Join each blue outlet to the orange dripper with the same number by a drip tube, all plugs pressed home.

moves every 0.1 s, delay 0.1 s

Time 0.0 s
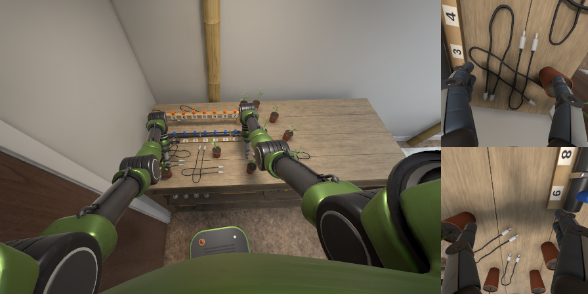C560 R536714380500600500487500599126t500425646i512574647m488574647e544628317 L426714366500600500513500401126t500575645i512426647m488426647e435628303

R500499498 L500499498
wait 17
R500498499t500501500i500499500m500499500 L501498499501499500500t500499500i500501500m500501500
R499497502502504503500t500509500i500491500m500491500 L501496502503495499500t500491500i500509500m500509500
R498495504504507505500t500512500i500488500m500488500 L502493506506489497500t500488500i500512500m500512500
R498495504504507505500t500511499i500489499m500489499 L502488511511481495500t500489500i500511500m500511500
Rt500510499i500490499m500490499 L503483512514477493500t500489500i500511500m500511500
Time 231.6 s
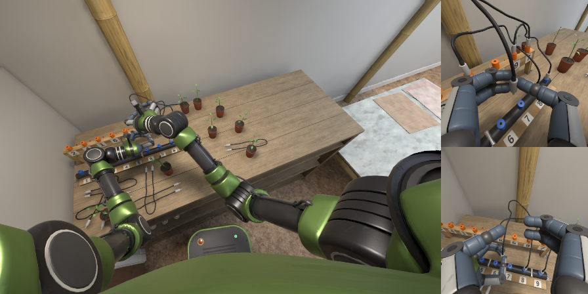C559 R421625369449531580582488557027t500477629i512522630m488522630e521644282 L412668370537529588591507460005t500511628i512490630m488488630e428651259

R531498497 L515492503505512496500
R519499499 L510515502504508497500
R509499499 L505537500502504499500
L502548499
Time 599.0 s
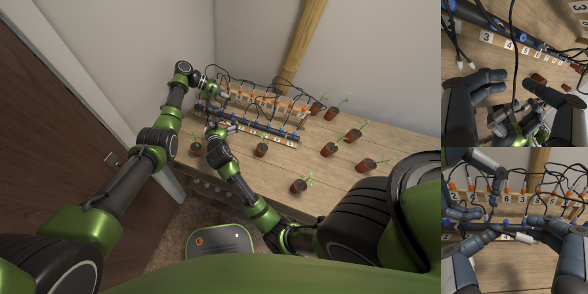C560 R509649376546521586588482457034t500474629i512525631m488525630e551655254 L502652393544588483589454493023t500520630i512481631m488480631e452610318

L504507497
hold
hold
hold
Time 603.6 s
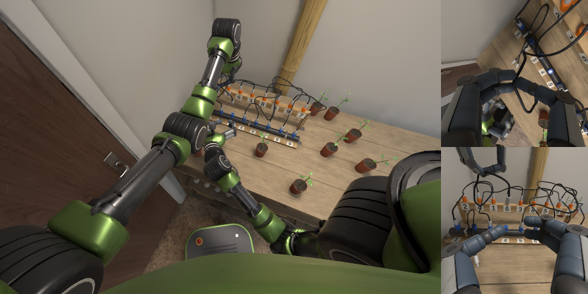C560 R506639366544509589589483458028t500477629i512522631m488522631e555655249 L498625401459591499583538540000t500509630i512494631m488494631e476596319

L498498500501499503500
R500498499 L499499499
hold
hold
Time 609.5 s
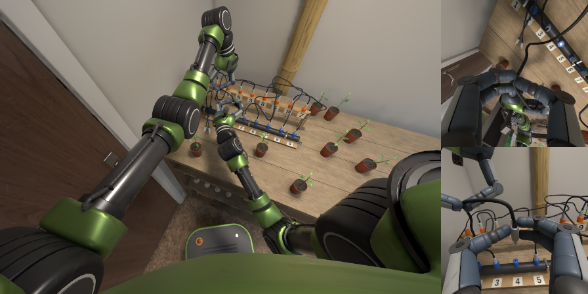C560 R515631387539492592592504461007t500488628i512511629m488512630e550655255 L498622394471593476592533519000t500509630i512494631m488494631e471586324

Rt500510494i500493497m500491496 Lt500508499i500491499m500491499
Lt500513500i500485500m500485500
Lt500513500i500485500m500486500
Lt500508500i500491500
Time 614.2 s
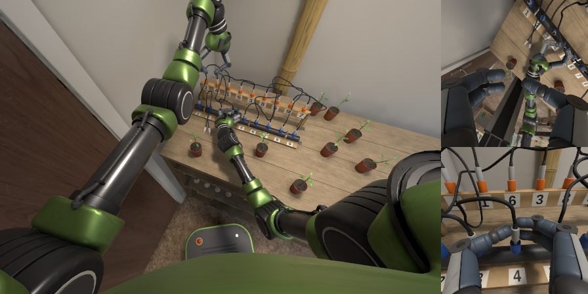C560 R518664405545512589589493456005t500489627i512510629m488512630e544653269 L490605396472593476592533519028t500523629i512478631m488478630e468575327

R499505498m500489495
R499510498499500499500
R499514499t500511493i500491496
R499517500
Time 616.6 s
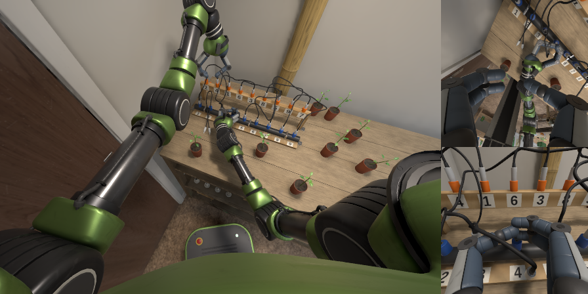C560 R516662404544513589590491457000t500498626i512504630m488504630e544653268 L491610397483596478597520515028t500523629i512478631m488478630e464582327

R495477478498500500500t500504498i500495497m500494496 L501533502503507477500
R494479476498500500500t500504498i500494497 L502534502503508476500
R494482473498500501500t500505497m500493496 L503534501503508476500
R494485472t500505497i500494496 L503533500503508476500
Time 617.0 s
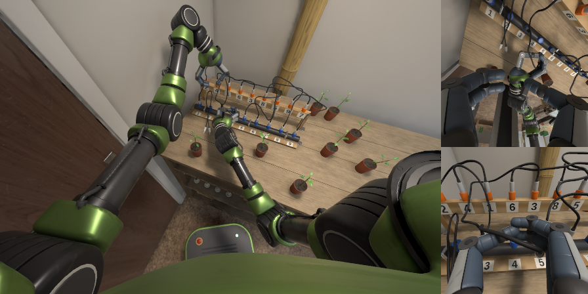C560 R514654397544516588590491457000t500499626i512503630m488503630e546654264 L492622398508598482600493506028t500523629i512478631m488478630e457593325

R493488472499500501500t500506497i500493496m500493496 L505530499503507478500
R494491474499501500500 L506526499503506480500
R494494477498501500500t500507496i500493495m500492495 L507521498502505483500
R496496481i500492495 L506516497502504486500
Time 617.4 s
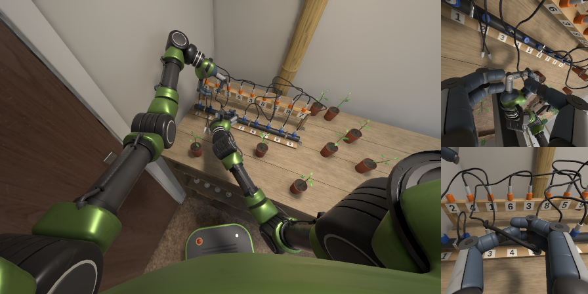C560 R512650388544518588590491457000t500499626i512502630m488503630e548655258 L495633399533593483594466497028t500523629i512478631m488478630e451600323

R497498488t500507495m500491494 L504510497501503491500
Rt500508495i500491495
Rm500491494
R500499499t500509494i500491494m500490494
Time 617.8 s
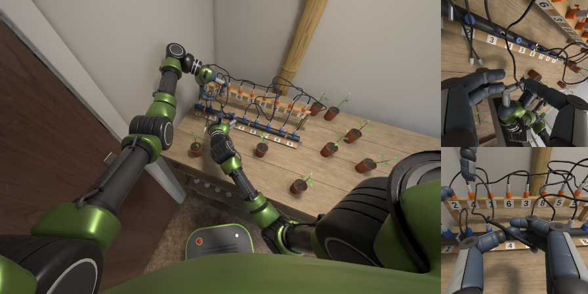C560 R511649383544519588590490457000t500499626i512502630m488502630e550655256 L497637398544588483589454492028t500523629i512478631m488478630e450601323

Ri500490494
hold
Rt500509494
hold
Rm500490493 L501499498
hold
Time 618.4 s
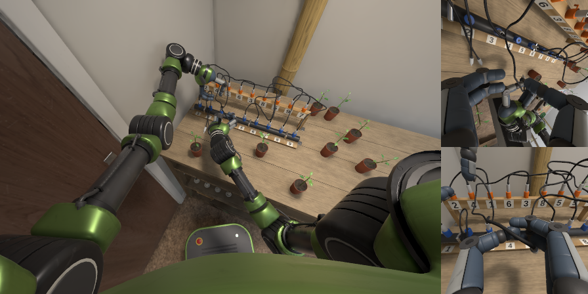C560 R511649383544519588590490457000t500500626i512501630m488502630e549655256 L496637398544588483589454492028t500523629i512478631m488478630e450601323

hold
hold
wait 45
L505507494500498504500
L510515489499497507500
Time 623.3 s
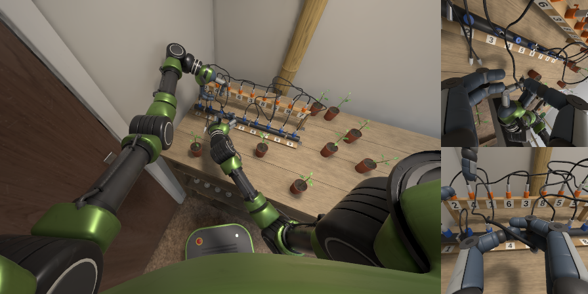C560 R511649383544519588590490457000t500500626i512501630m488502630e549655256 L497637398544588483589454492028t500523629i512478631m488478630e450601323

L514522487499496510500
L513524489499495510500
L511524491499495509500
L508522493499496507500
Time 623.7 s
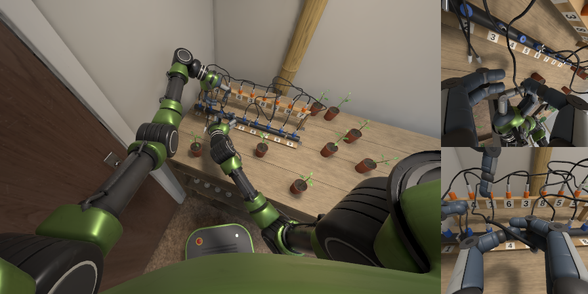C560 R511649383544519588590490457000t500500626i512501630m488502630e549655256 L500644395536592484593463497028t500523629i512478631m488478630e453607319

L505518495500498505500
L504512497
L502506497
L501502498500500500500
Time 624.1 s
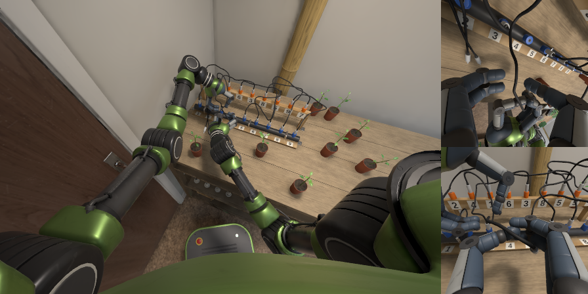C560 R511649383544519588590490457000t500500626i512501630m488502630e549655256 L503651394530594484595470500028t500523629i512478631m488478630e456610317

hold
hold
hold
hold
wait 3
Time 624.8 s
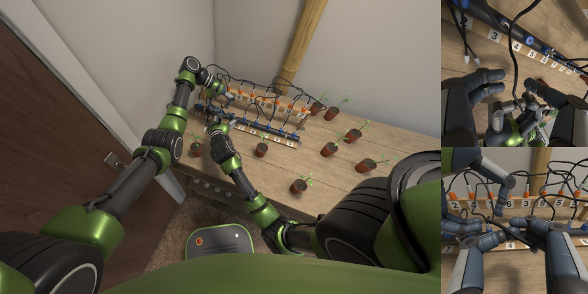C560 R511649383544519588590490457000t500500626i512501630m488502630e549655256 L503652393530594484595470500028t500523629i512478631m488478630e456610317

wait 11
Lt500499500i500501500
Lt500495500i500505500m500505500
hold
Lt500495500i500505500
Lt500495500i500505500m500505500
Lt500495500i500505500m500505500
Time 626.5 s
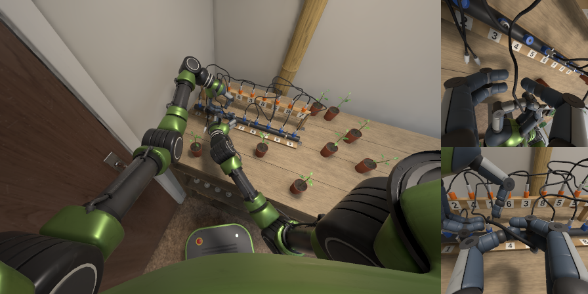C560 R511649383544519588590490457000t500500626i512501630m488502630e549655256 L503652393530594484595470500017t500517629i512483631m488483630e456611317

Lt500495500i500505500
Lt500495500i500505500m500505500
Lt500495500i500505500m500505500
Lt500495500i500505500m500505500
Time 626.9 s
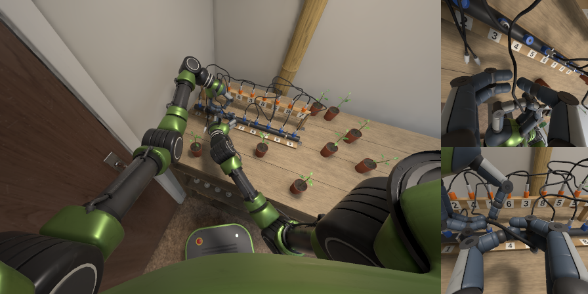C560 R511649383544519588590490457000t500500626i512501630m488502630e549655256 L503652393530594484595470500005t500511629i512489631m488489630e456611317

Lt500495500i500505500m500505500
Lt500495500i500506500m500505500
Lt500499499i500506499m500505500
Li500502498m500506499
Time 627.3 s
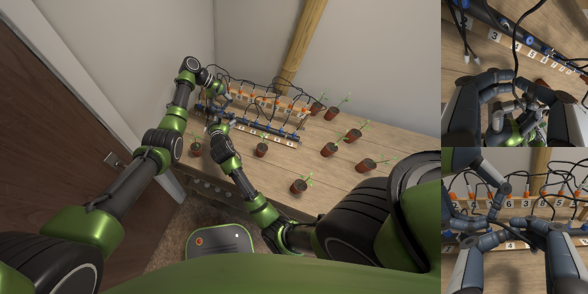C560 R511649383544519588590490457000t500500626i512501630m488502630e549655256 L503652393530594484595470500000t500509631i512492632m488492632e456610317

Lt500496497i500503497m500503498
Lt500492496i500504497m500503497
Li500505497m500503497
hold
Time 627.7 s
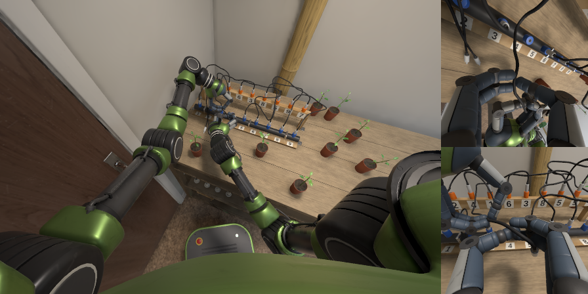C560 R511649383544519588590490457000t500500626i512501630m488502630e549655256 L503652393530594484595470500000t500509630i512493632m488493631e456610317

hold
hold
R501501498i500491494 L496494497
R503504497t500501498i500499497m500498497 L493488496
R505506496t500487502i500511500m500511500 L490482496
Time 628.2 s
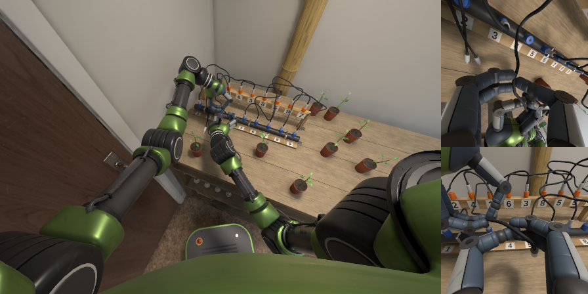C560 R511649383544519588590490457000t500500626i512501630m488502630e549655256 L502651393530594484595470500000t500508630i512493631m488492631e456611317

R506507496t500479504i500518501m500518501 L490479496499499501500
R506508495t500480504i500517501m500518501 L490478496497496502500
R505508494 L491477496495494504500
R504507493m500505500 L492478496494492505500
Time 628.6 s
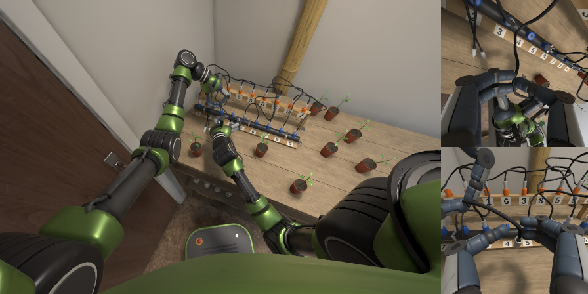C560 R513652382544519588590490457021t500480629i512518630m488519631e551655254 L499644392529594483596471503000t500508630i512493631m488492631e454611316

R503505492 L494479497493491506500
R502502491501499500500i500501500 L496481497492490507500
R501500490 L498482498492490507500
R500496488501499501500 L501483499492490507500
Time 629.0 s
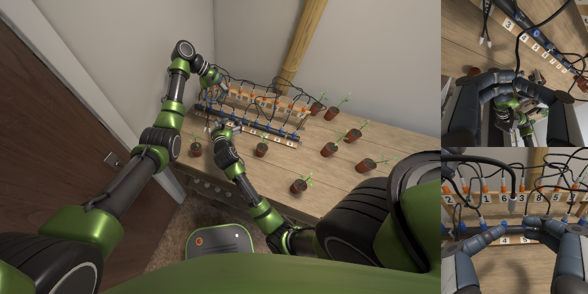C560 R514654379544518588590491457027t500477629i512521630m488521631e553655251 L497637391524595478597480516000t500508630i512493631m488493631e454610318

R498492487501499501500 L503485499493490507500
R497487485 L504487499493489507500
R497483484502500500500 L504488500493489506500
R497479483502500500500 L504490500493490506500
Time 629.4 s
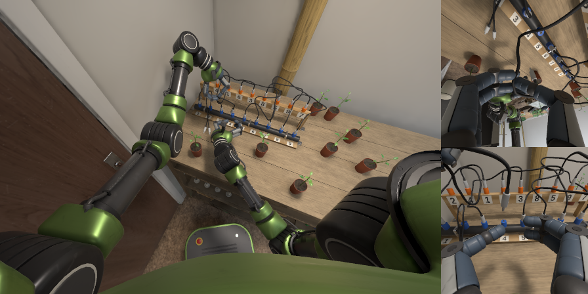C560 R513651375543518589590492458027t500477629i512521630m488521631e555655248 L498632391519594472595490530000t500508630i512493631m488493631e456606320

R497476483 L505491500493490506500
R497472482501499500500 L505491500493491506500
R497470482 L504491500494491506500
R498469482 L503491500494492505500
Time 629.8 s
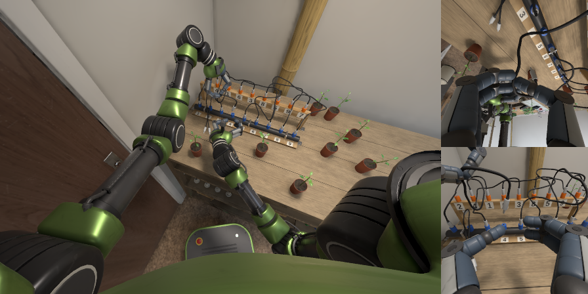C560 R512642369542516589591493459027t500477629i512521630m488521631e557655246 L499629392516592465591500542000t500508630i512493631m488493631e459601321

R498469483501500500500 L501492499495493505500
R498471485 L500493499496494504500
R499474488 L500494499497495503500
R499483492501500500500
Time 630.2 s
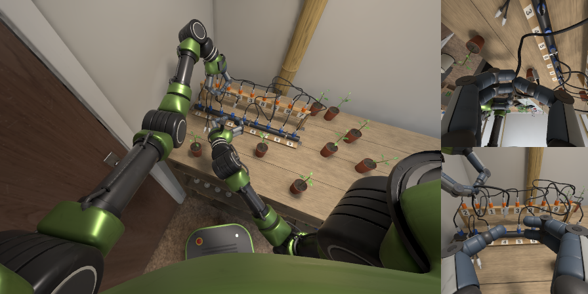C560 R512632363542516589591493459027t500477629i512521630m488521631e557655246 L500626392514591461587508549000t500508630i512493631m488493631e460597323

hold
hold
R500499498 L500498498500500500500
hold
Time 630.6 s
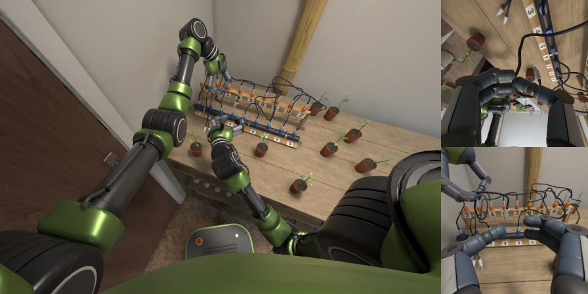C560 R512629362542515590591493459027t500477629i512521630m488521631e557655246 L500626392514591460586509551000t500508630i512493631m488493631e460596323

hold
hold
hold
R506505513501494506500
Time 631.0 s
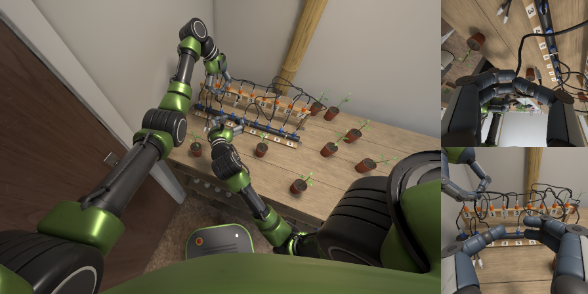C560 R512629362542515590591493459027t500477629i512521630m488521631e557655246 L500626392514591460586509551000t500508630i512493631m488493631e460596323

R512510526501489513500
R516513535502486518500
R514512536502486519500
R510510535502486519500
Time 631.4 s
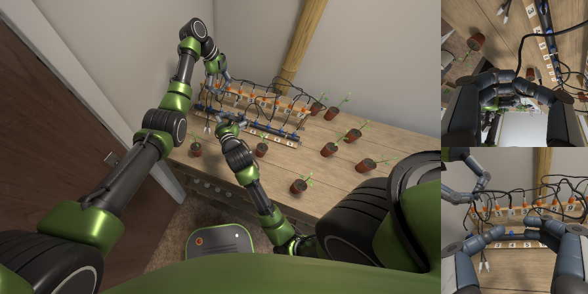C560 R515633371528519594595507471027t500477629i512521630m488521631e557655244 L500626392514591460586509551000t500508630i512493631m488493631e460596323

R506508535502487518500
R504507534502489516500
R502505532502491512500
R501504526502494507500
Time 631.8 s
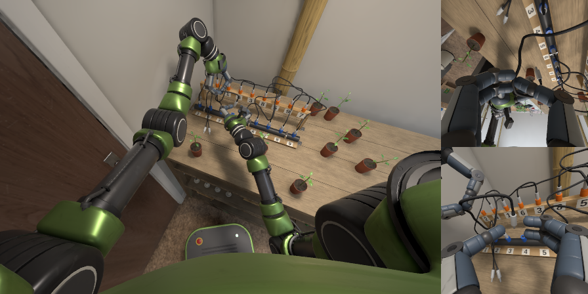C560 R518636384509521597595528485027t500477629i512521630m488521631e554655247 L500626392514591460586509551000t500508630i512493631m488493631e460596323

R500503519
R499502512500499501500
L499499498
hold
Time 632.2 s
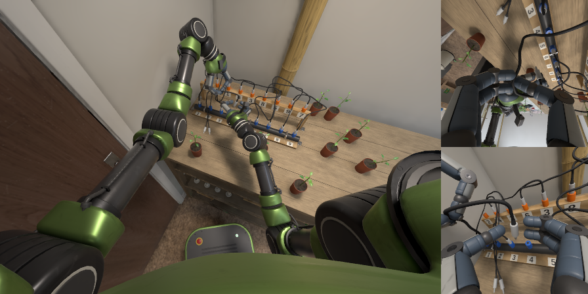C560 R518638391505520598594532489027t500477629i512521630m488521631e552655253 L500626392514591460586509551000t500508630i512493631m488493631e460596323

hold
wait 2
R500499499t500505500i500495500m500495500
R500499500
Rt500505500i500495500m500495500
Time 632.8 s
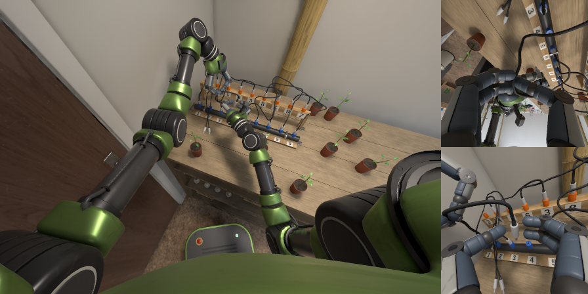C560 R518638391505521598594532489022t500480629i512519631m488519631e552655254 L500626392514591460586509551000t500508630i512493631m488493631e460596323

Rt500505500i500495500m500495500
Rt500505500i500495500m500495500
Rt500505500i500495500m500495500
Rt500501500i500499500m500499500
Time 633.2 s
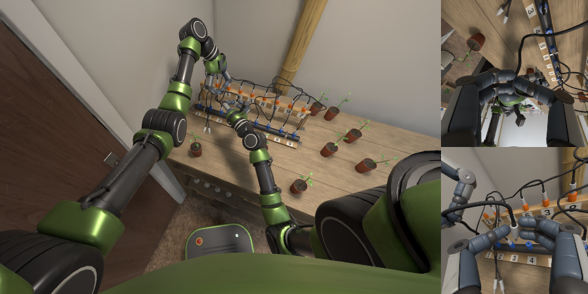C560 R518638392505521598594532489010t500486629i512513631m488513631e552655254 L500626392514591460586509551000t500508630i512493631m488493631e460596323

Rt500503498i500498499m500498498
Rt500505496i500497498m500496497
Rt500505497m500496498
Rt500501500i500499500m500499500
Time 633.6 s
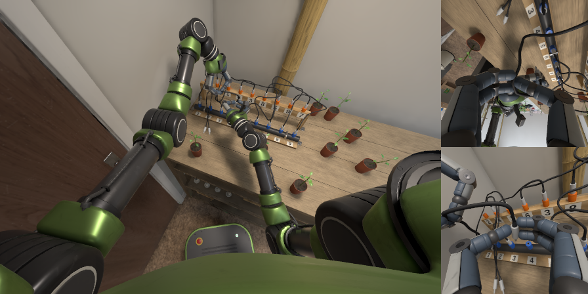C560 R518638392505521598594532489007t500488628i512511630m488512630e552655254 L500626392514591460586509551000t500508630i512493631m488493631e460596323

Rt500498502i500502501m500502501
Rt500496501i500503501m500503501
Rt500495500i500505500m500504500
Rt500495500i500505500m500505500
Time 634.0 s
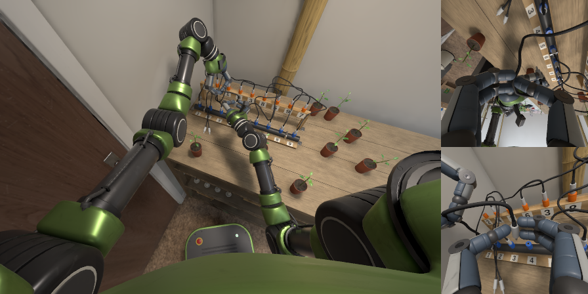C560 R518638392505521598594532489012t500485629i512513630m488514631e552655254 L500626392514591460586509551000t500508630i512493631m488493631e460596323

Ri500504500
Rm500502500
hold
hold
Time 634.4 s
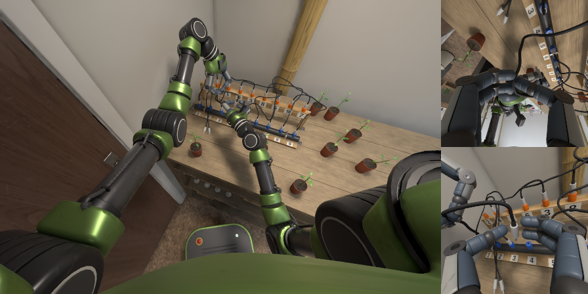C560 R518638392505521598594532489020t500481630i512517631m488518631e552655254 L500626392514591460586509551000t500508630i512493631m488493631e460596323

hold
R499499500t500505500i500495500m500495500
hold
Rt500505500i500495500m500495500
R500499500t500505500i500495500m500495500
